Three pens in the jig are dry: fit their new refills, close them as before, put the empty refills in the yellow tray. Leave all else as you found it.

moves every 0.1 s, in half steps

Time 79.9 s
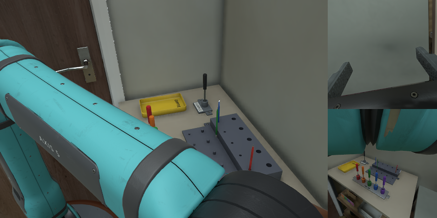C534 R510601273500600500480500598110

R498498501500500500460
R497494507500502500460
R493490515500506500460
R489478533499514498460
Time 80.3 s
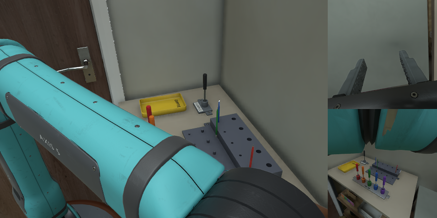C534 R510601274500600500481500598046

R482464554499526498473
R476454581499536498500
R471446607500544500500
R467452626500546500500
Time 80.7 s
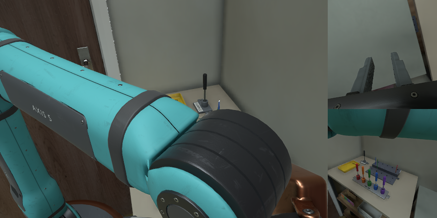C534 R507595286500600500500500600030

R462460640500544500500
R458474648500538500500
R459486652502534499500
R457492653502532499500
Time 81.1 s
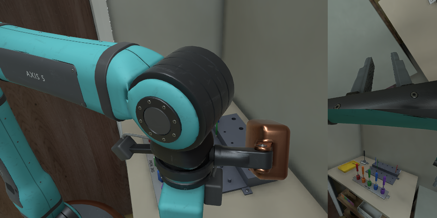C534 R501591308500600499521501598030

R458494655502530499500
R458496655502530499500
R458496655502530499500
R457496653502530499500
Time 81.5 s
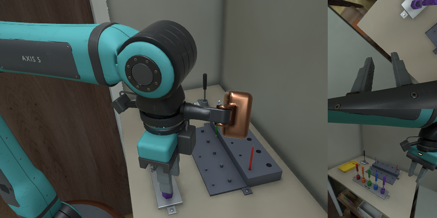C534 R495590332500600499537501593030

R459496652502530499500
R457496653500530500500
R459496652501530502500
R460496654503530500500
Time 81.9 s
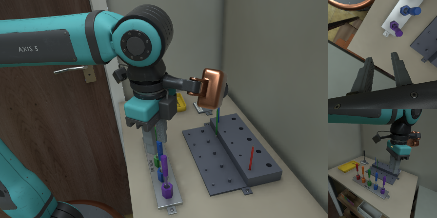C534 R489590356500600499551501586030

R459496652503530500500
R461496648502528499500
R461496641502528499500
R469496618502522499500
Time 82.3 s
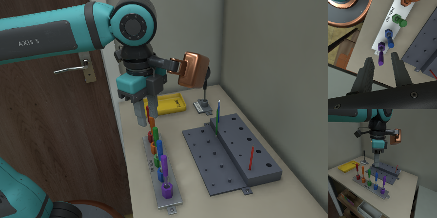C534 R483590378500600499564501577030

R475496589503518500500
R483498556
R492498530503506500500
hold
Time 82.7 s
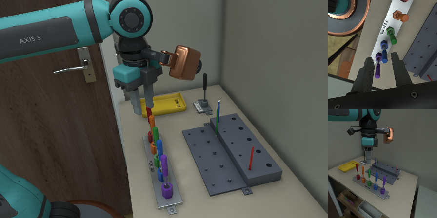C534 R481590387500600499568501573030

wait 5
R497498500
hold
hold
R497512500
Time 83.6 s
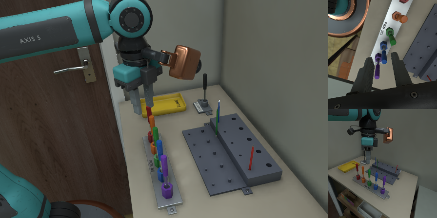C534 R481589388500600500569500573030

R497530500
R497558500
R500574500500504500500
R502566503500514500500
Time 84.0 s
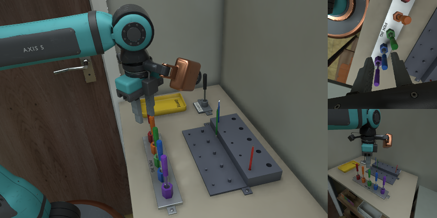C534 R481598388500600500569500572030

R505544507500524500500
R509520509500536500500
R510508510500546500500
R512502513500550500500
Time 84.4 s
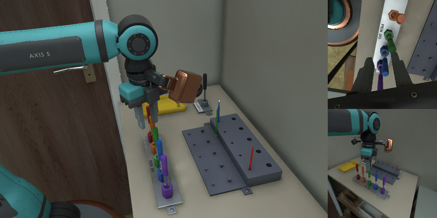C534 R482602389500600500582500558030

R512500513499554498500
R512498513499552498500
R512500513500552500500
R511506512500544500500
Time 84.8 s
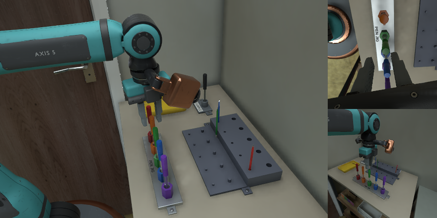C534 R484603391500600500595500533030

R509520509500534500500
R503544505500522500500
R500564503
R498568501
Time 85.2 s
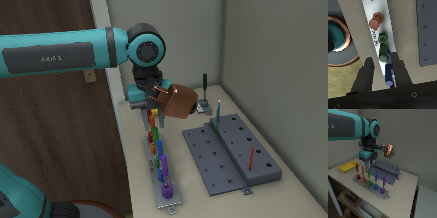C534 R485609392500600500598500520030

R498556501
R499534498
R497516500
hold
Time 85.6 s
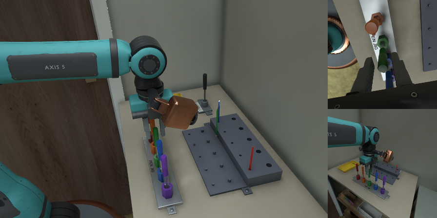C534 R485615392500600500598501520030

R497498500500500500479
hold
hold
hold
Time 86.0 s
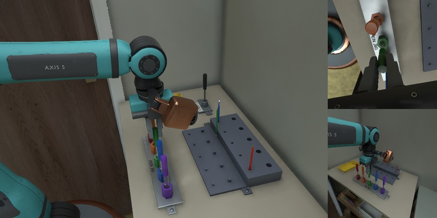C534 R485615392500600500598500520014

R497498500
R497498500500500500495
hold
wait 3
R497490500
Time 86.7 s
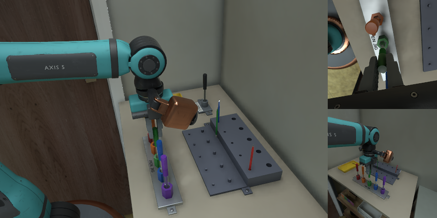C534 R485615392500600500598500520014

R497480500
R497460500
R502444499
R512432496
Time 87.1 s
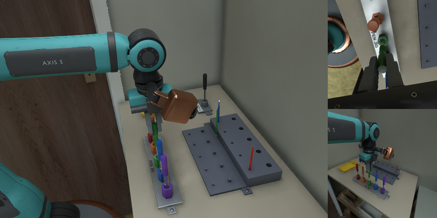C534 R485610392500600500598500520014

R530428494
R564444486
R598466479
R622498472
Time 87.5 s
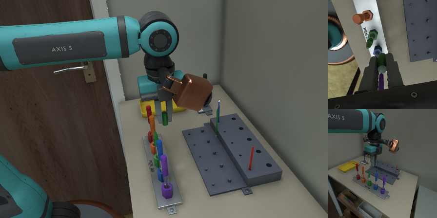C534 R495601390499600500598501520014

R631526470
R621558473
R603586476
R576610483
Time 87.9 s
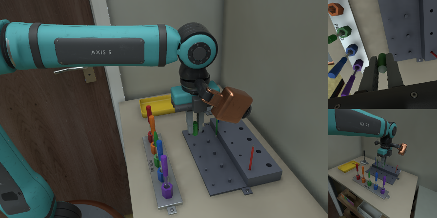C534 R514610386499600500598501520014

R552628487
R530636494
R515632497
R506612498
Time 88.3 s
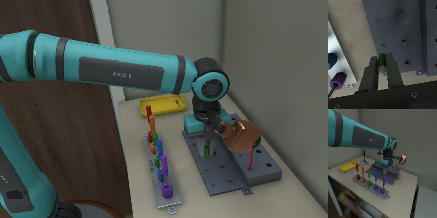C534 R520631385499600500598501520014

R499586498
R499560498
R497542500499500498514
hold
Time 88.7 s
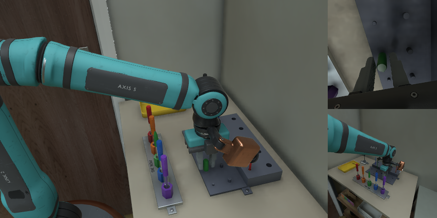C534 R520641385500600500598500520028

hold
R497502500
hold
hold
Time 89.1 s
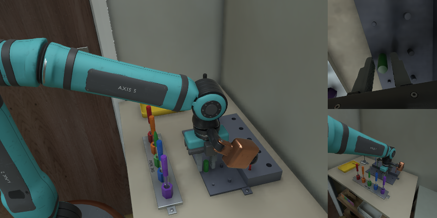C534 R520642385500600499598500520028

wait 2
R498484501
R498464501
R498428501
R497396500
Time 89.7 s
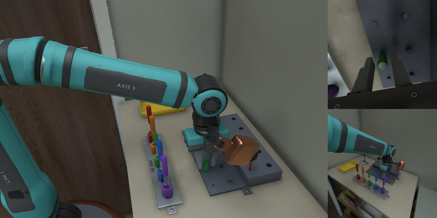C534 R520638385500600499598500520028

R496370501500504500500
R488356501500508500500
R475354506500518500500
R460364509500528500493
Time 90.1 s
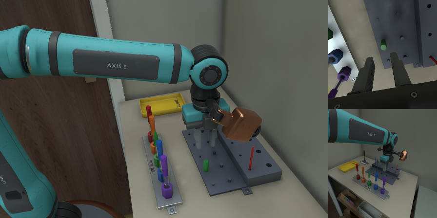C534 R519618385500600499599500517028

R447396511501540502500
R438432512501548502500
R433464513501552502500
R430484516500552500500
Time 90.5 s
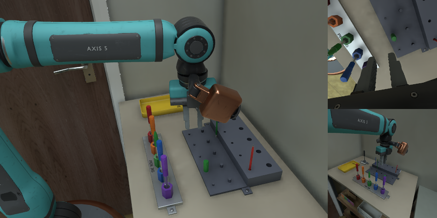C534 R511605387500600500600500497021

R429494514500552500500
R429496514500552500500
R429498514500554500500
R430498516500554500500
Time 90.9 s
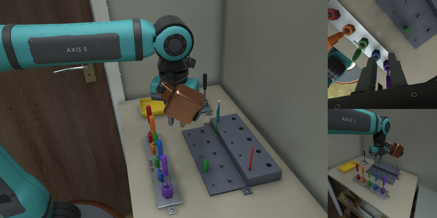C534 R499604389500600500594500466021

R430498516500554500500
R432502514501552502500
R440516513501544502500
R450534509501536502500
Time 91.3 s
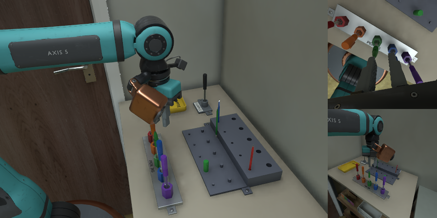C534 R489605392500600500581500441021

R467554506500524500500
R482564503
R491560501
R497548500
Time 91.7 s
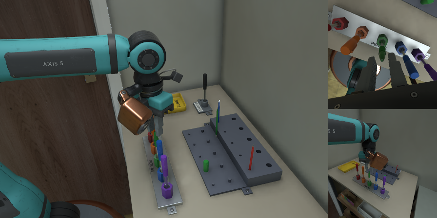C534 R485613392500600500574500433021

R497530500
hold
hold
R497500500500500500487
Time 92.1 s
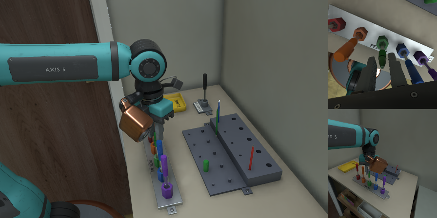C534 R485617392500600500574500433021

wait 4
R499498498500500500497
hold
hold
R498498501500470500500
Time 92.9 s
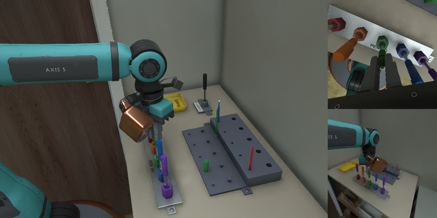C534 R485617392500600500574500433011

R498498501500440500500
R498498501500400500500
R497496500500372500500
R497496500500356500500
